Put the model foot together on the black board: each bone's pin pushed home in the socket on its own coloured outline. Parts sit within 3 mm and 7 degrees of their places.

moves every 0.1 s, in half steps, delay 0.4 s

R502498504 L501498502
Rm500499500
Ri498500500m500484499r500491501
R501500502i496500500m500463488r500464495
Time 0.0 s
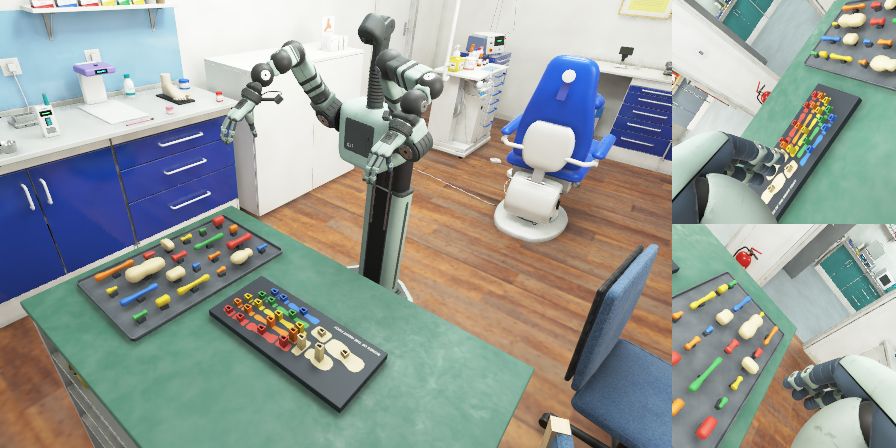C532 R431621558500600501428501430081t513490603i518589604m503590605r489590602e464572642 L533619503499600500572500569081t513510603i518411604m503411605r489410602e543565581

Ri496500500m501453468r502446473
Ri497500500m502464463r502456456
Rm501484473r502480460
Rm501496488
Rm500498494r500500493
Rm500500496r500500497
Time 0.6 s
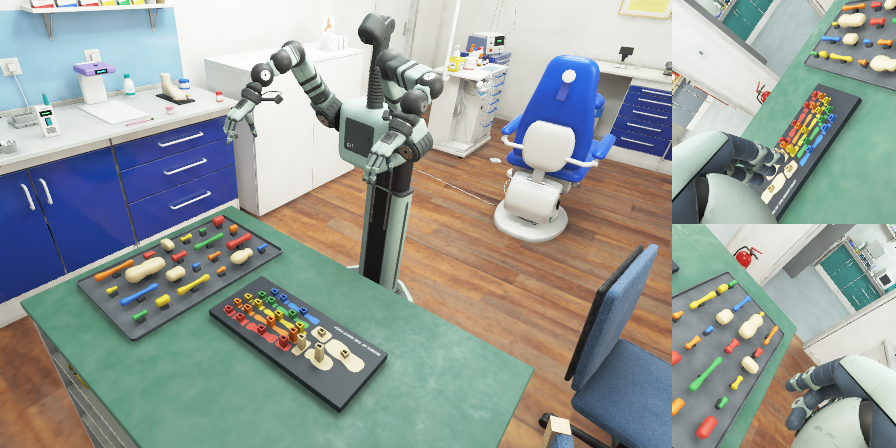C532 R431621558500600501428501430063t513490603i514589604m504541578r491537578e464572642 L533619503499600500572500569081t513510603i518411604m503411605r489410602e543565580

Rm500500497 B502501503
Rr500500499 B507503511
B513507523
B520510534
B527514544
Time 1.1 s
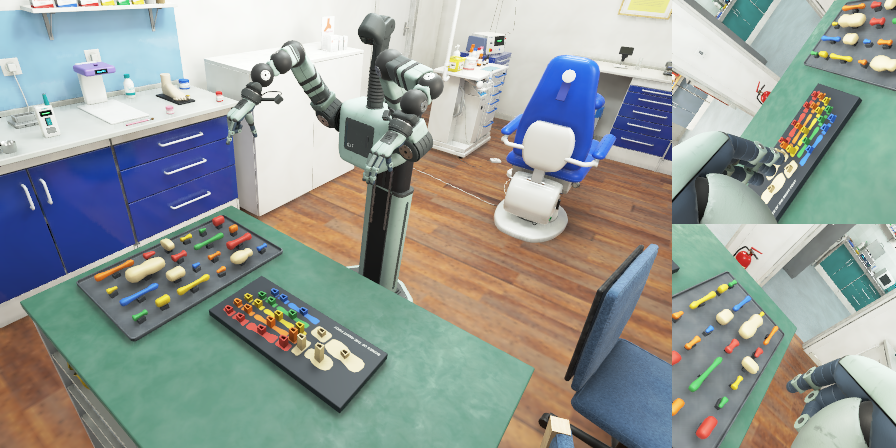C532 R431621558500600501428501430061t513489603i513589604m505537563r491534555e464572641 L533619503499600500572500569081t513510603i518411604m503411605r489410602e544565580

B532517554
B536520562
B540522569
L506498504 B543524574
B545525578
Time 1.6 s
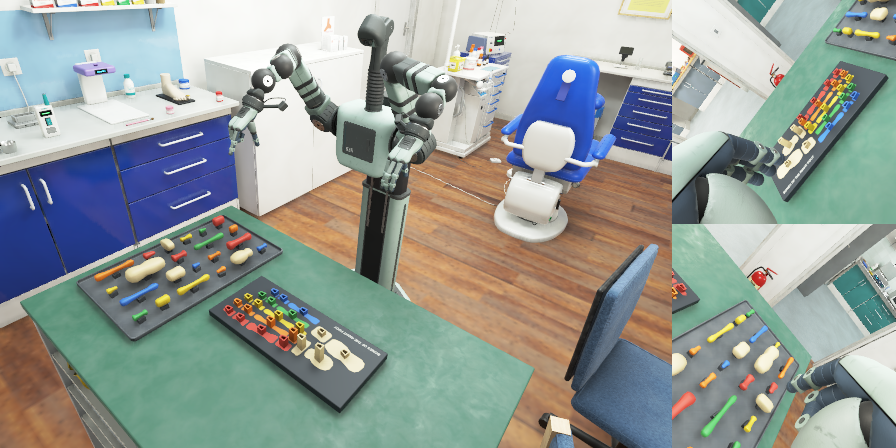C532 R439621530500600501439501421061t513489603i513589604m505537563r491534555e461572617 L548619490500600500562500578081t513510603i518411604m503411605r489410602e548565567

B546525580
B546526580
B545526578
B544524575
B541522570
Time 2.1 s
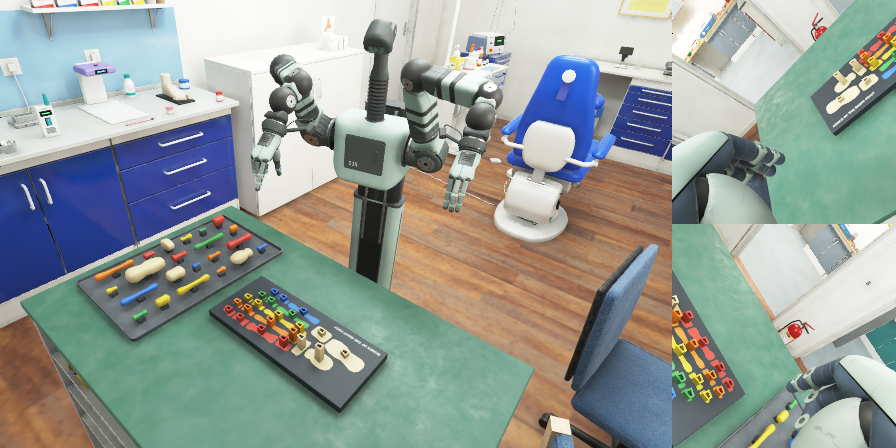C532 R468621478500600501462501407061t513489603i513589604m505537563r491534555e466572568 L584619469499600500538500592081t513510603i518411604m503411605r489410602e563565544

B537520564
B532518556
B527515547
B522511537
B516507526
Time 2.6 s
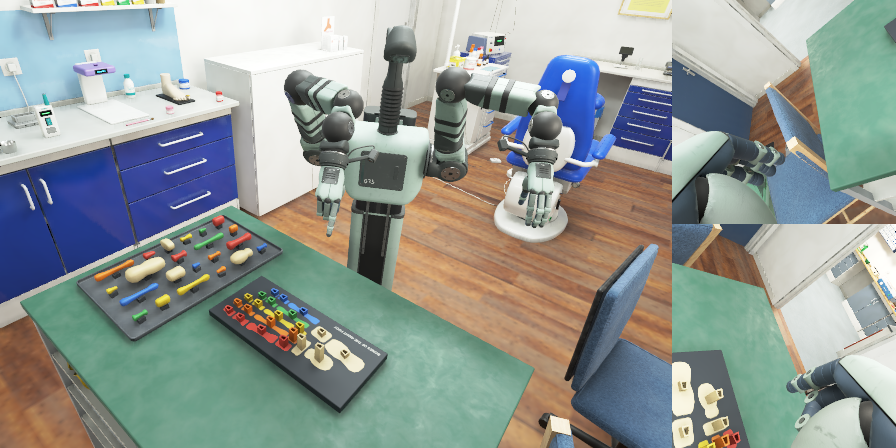C532 R510621437500600501489501401061t513489603i513589604m505537563r491534555e483572523 L624619459499600500512500599081t513510603i518411604m503411605r489410602e583565526

R493498505 B509504515
hold
hold
hold
hold
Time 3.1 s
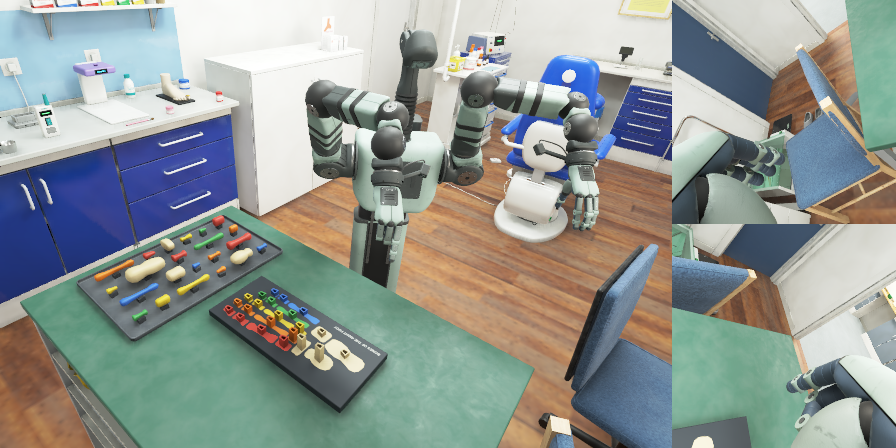C532 R532621422499600501501501400061t513489603i513589604m505537563r491534555e494572505 L643619459499600500500500600081t513510603i518411604m503411605r489410602e593565520

hold
R488506513500510500500t500501500i500499500
R472510533499520503500t500505501i500496501
R461516546499528503500t500508501i500493501
R454526551501534502500t500510501i500491501
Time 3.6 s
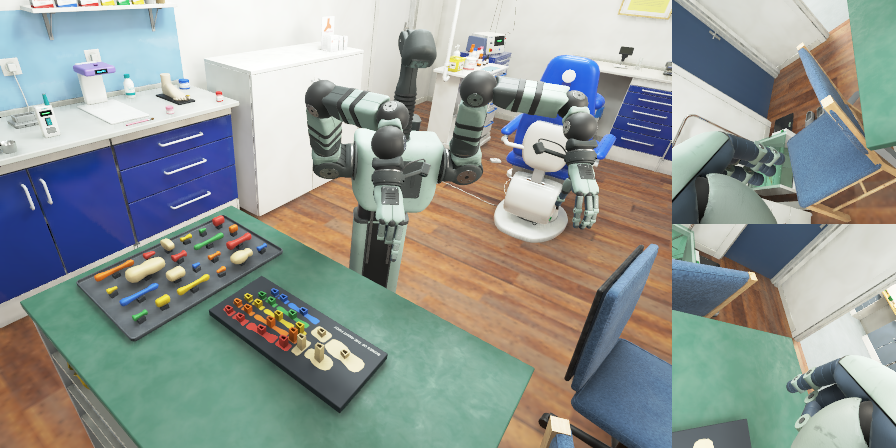C532 R532621423500600501501501400061t513489603i513589604m505537563r491534555e494572505 L642619459499600500500500600081t513510603i518411604m503411605r489410602e593565520

R454532551502538504500t500510500i500489500
R456536550502538504500t500511500i500489500
R456534550502536504500t500511500i500489500e495490519
R454534551502536504500t500511500i500489500e499488520
R454532551502536504500t500512500i500489500e503488518
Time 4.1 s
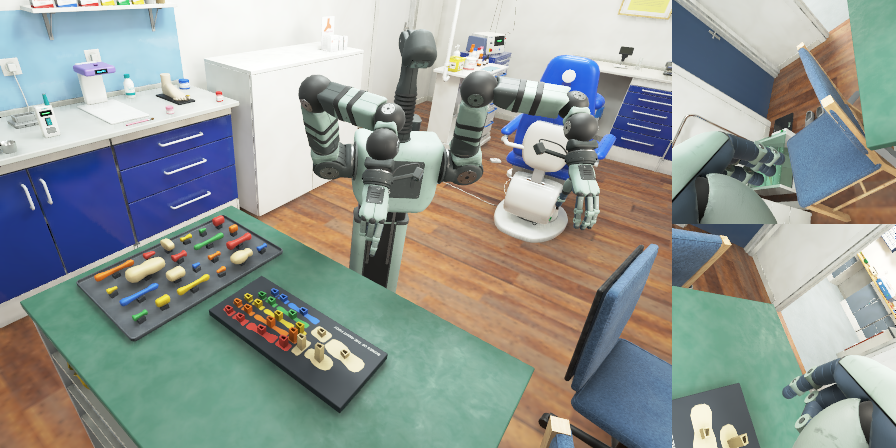C532 R521628435497600501471501404042t513502604i513576605m505537563r491534555e489569509 L642619459499600500500500600081t513510603i518411604m503411605r489410602e593565520

R454534551502536504500t500510500i500489500e508488519
R454534551503536503500t500508500i500496500e511490517
R454534551503538501500t500502500i500496500e513490516
R456534550503538501500t500503500e508494510
R456534550503536503500t500506499i500492499m500500499e503498503 L499498503
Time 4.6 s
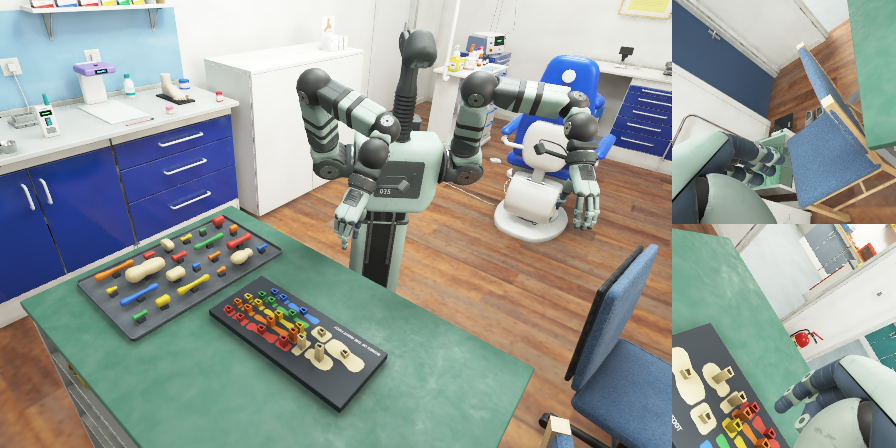C532 R510636446495600503444500417020t513517605i513561605m505537563r491534555e489566515 L642619459499600500500500600081t513510603i518411604m503411605r489410602e593565520

R454534551503536503500t500501500i499500500m501500500e506496504
R454534551503536503500t500505499i500496499m500500499e506496504
R454534551503536501500t500498500i500502500m500500501
R453534549503536501500
R453534549503536501500e499502498
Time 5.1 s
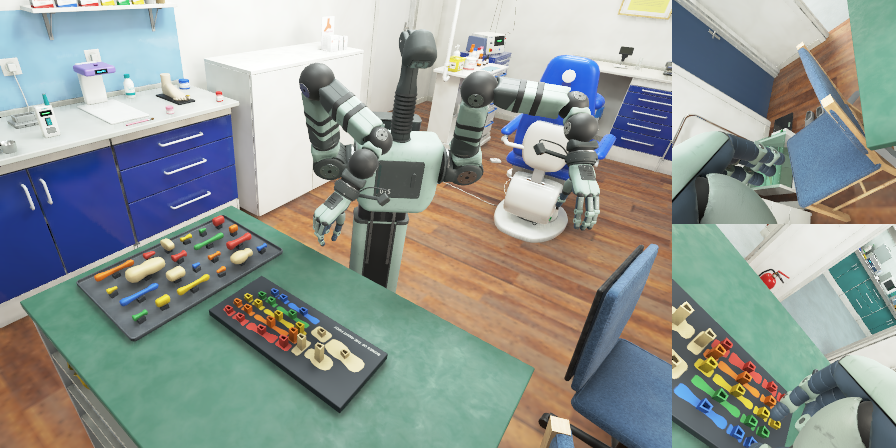C532 R498646460495600507419501441010t513523604i513554605m505537562r491534555e490564518 L642619459499600500500500600081t513510603i518411604m503411605r489410602e593565520

R453534549503536501500e502500499
R454532551504538500500
R455534553504538500500
R452534552504536500500
R451534550504536500500
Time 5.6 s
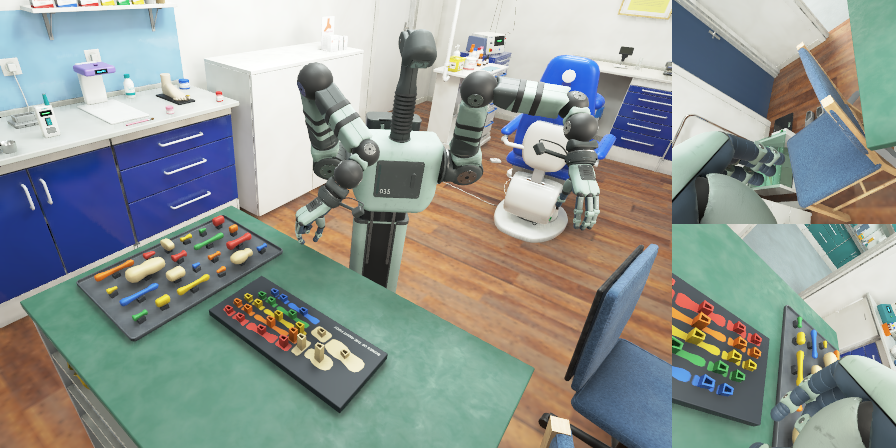C532 R484656474497599511403500474013t513522604i513556605m505537563r491534555e489565518 L642619459499600500500500600081t513510603i518411604m503411605r489410602e593565520

R453534549503536501500
R454534551503536501500
R454534551504536500500
R454534551504538498500e474514495
R454534551504538498500e474512500
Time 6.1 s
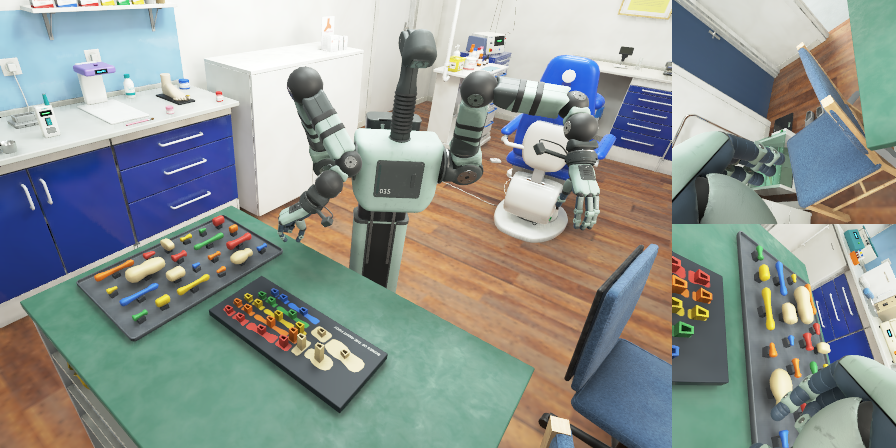C532 R473664486501599515400500505013t513521604i513556605m505537563r491534555e480568515 L642619459499600500500500600081t513510603i518411604m503411605r489410602e593565520

R454532551502536499500
R454532551502536499500
R452532552502536499500
R451528550504534498500
R456524546504532498500
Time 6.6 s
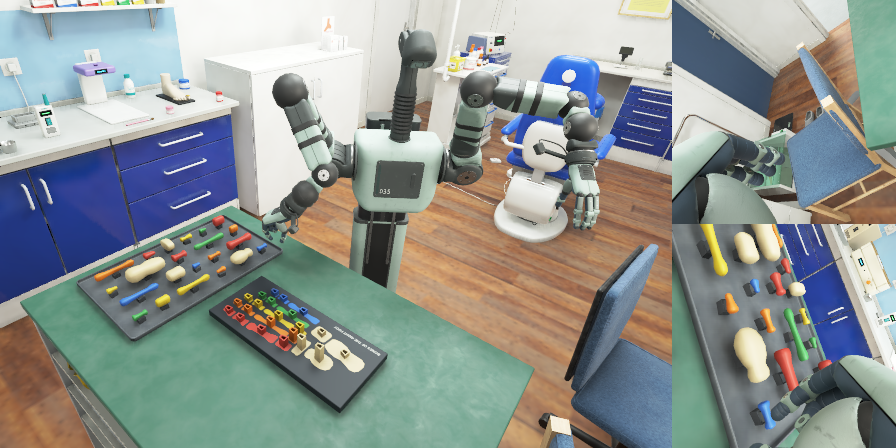C532 R461673499508598517408501539013t513521604i513556605m505537563r491534555e471572515 L642619459499600500500500600081t513510603i518411604m503411605r489410602e593565520

R471524534503522501500
R486526519501510502500
R497518510
hold
R502498504500500500500
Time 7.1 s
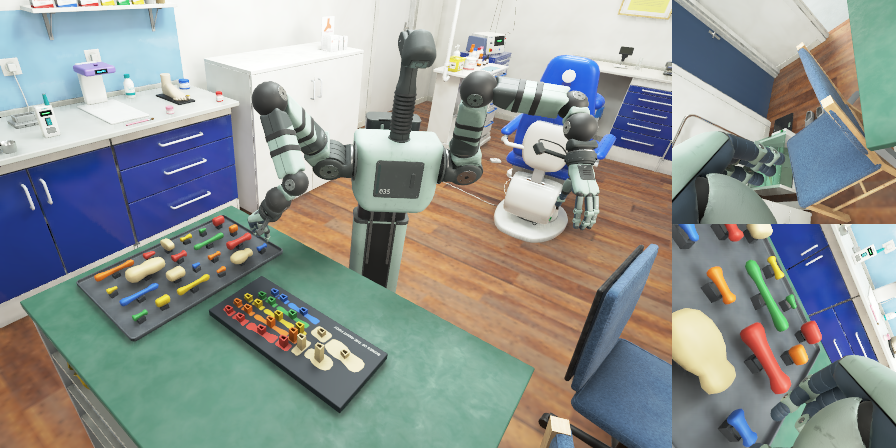C532 R450681511514598516423500563013t513521604i513556605m505537563r491534555e458579518 L642618459499600500500500600081t513510603i518411604m503411605r489410602e593565520

R501498502
R501500502
R504510509500502500500
R504518516
R503524514
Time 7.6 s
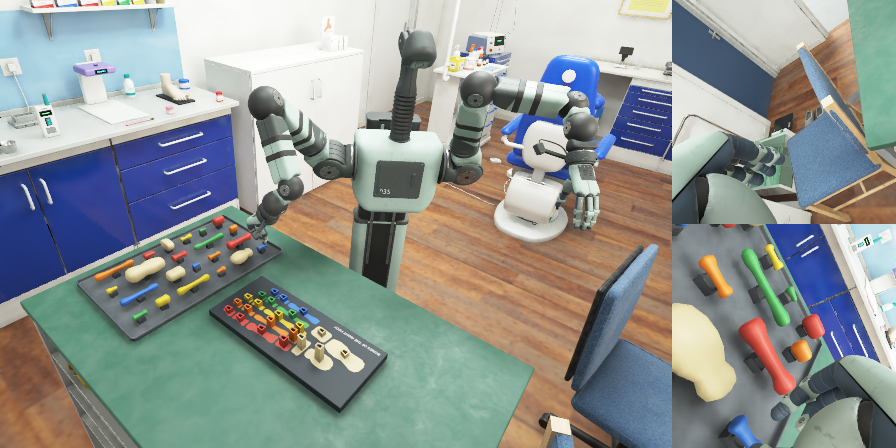C532 R449684512513598516424500564013t513521604i513556605m505537563r491534555e457580517 L642619459499600500500500600081t513510603i518411604m503411605r489410602e593565520

R503526507
R502524504
R501516502
R501508502500500500500
R503504501
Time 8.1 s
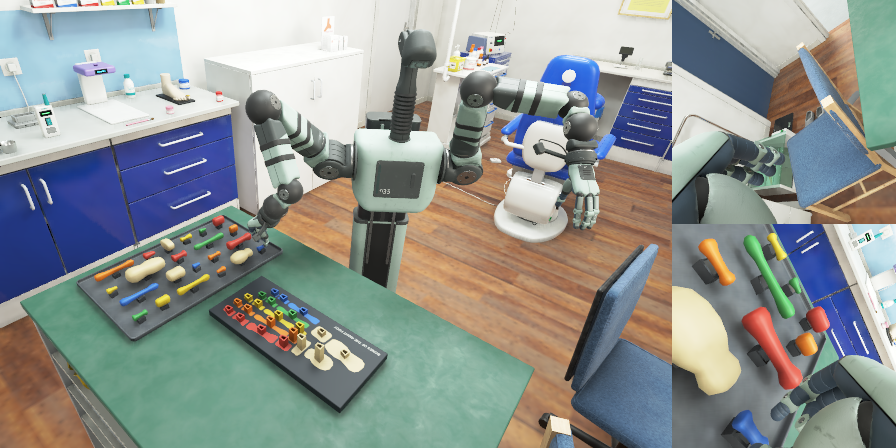C532 R450689514514598516424500565013t513521604i513556605m505537563r491534555e455583514 L642618459499600500500500600081t513510603i518411604m503411605r489410602e593565520

hold
R501498502
Rt500501500
Rt500504500i500497500
hold
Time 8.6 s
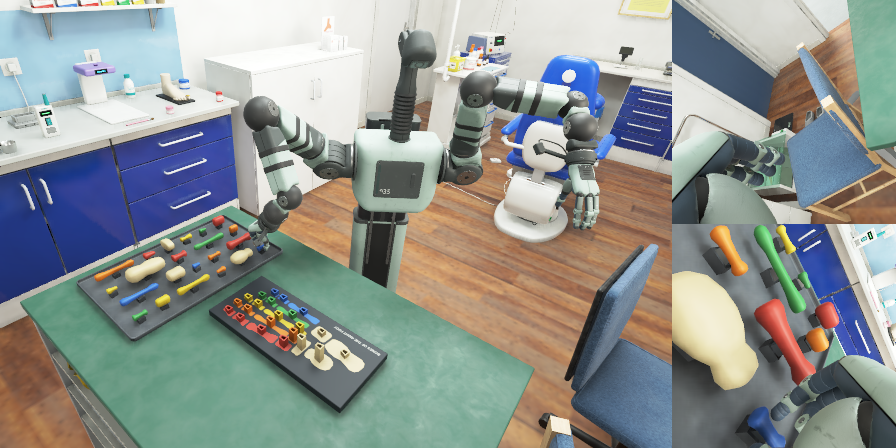C532 R450691514514598516424500565013t513521604i513556605m505537563r491534555e455586512 L642618459499600500500500600081t513510603i518411604m503411605r489410602e593565520

Rt500504500
Rt500503500i500497500
Rt500503500i500497500
Rt500503500
Rt499503500i500497500
Rt499503500i500497500
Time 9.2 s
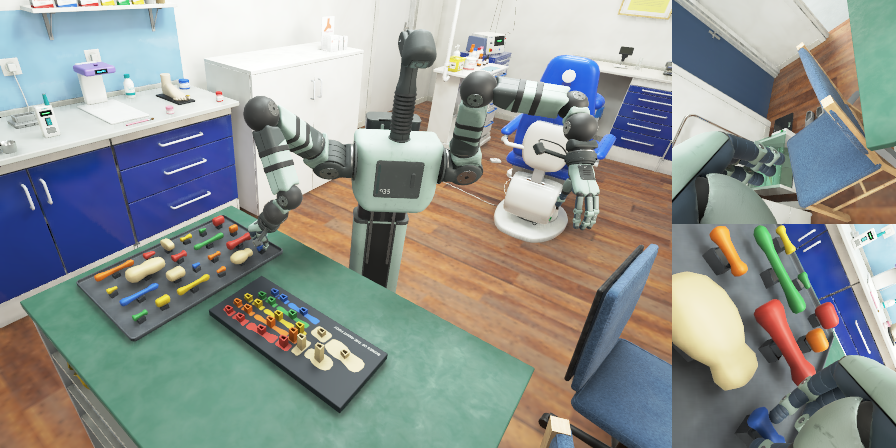C532 R450691514514598517424500565006t513526604i513553605m505537563r491534555e455585512 L642618459499600500500500600081t513510603i518411604m503411605r489410602e593565520

Rt500504500i500497500
Rt500501500i500499500m500500499
Rt501505498i501495498m500500498r500500499
Rt501509497i501491497m500500497r500500497
hold
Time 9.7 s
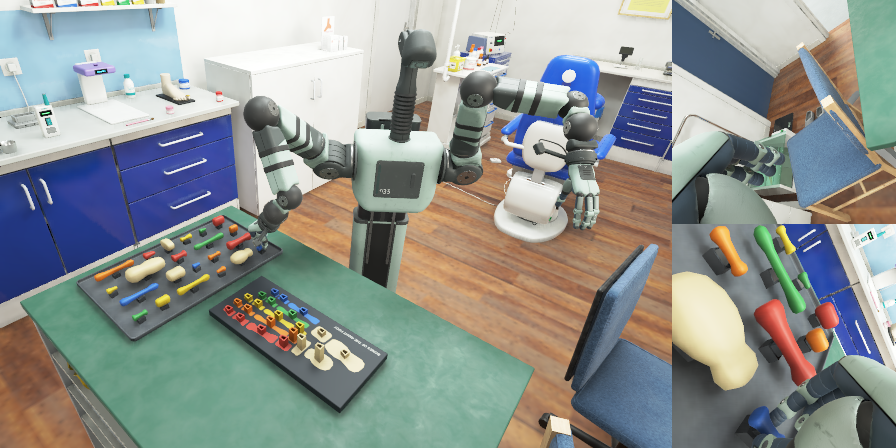C532 R450691514514598516424500565002t512529605i513550605m505537563r491534555e455585512 L642618459499600500500500600081t513510603i518411604m503411605r489410602e593565520

Rt501509497m500500497
Rr500500498
Rm500500497r500500498
Ri502491497r500500498
hold
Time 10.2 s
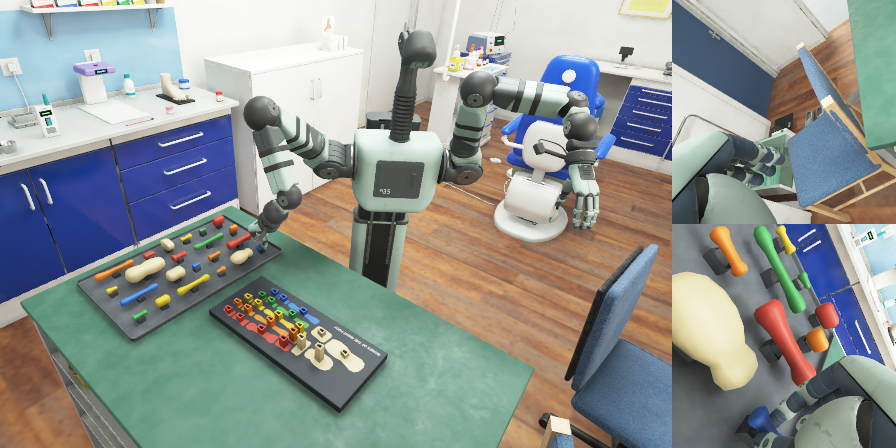C532 R450691514514598517424500565000t513530604i513549605m505537559r491534552e455585512 L642618459499600500500500600081t513510603i518411604m503411605r489410602e593565520

Rm500500497r500501498
hold
hold
R502498504m500500498r500501498
hold
